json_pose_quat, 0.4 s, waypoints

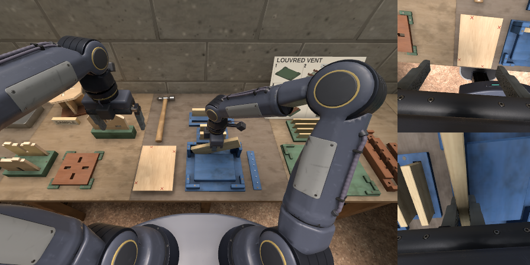R 435 -64 81, 0 0 -100, -100 0 0, 15. L 380 231 286, 0 0 -100, 0 -100 0, 110. Base. Head 0 53. Camera 44 0 701, 60 0 -80, 0 -100 0
{"right": {"position": [0.435, -0.064, 0.081], "rotation": [0.002, -0.707, 0.707, -0.001], "gripper": 0.015}, "left": {"position": [0.380, 0.231, 0.286], "rotation": [0.001, 1.000, 0.000, 0.000], "gripper": 0.110}, "base": [0.000, 0.000, 0.000], "head": [-0.001, 0.930]}

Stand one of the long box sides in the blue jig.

{"right": {"position": [0.434, -0.065, 0.059], "rotation": [0.001, -0.707, 0.707, -0.001], "gripper": 0.032}, "left": {"position": [0.381, 0.232, 0.286], "rotation": [0.001, 1.000, 0.000, -0.001]}}
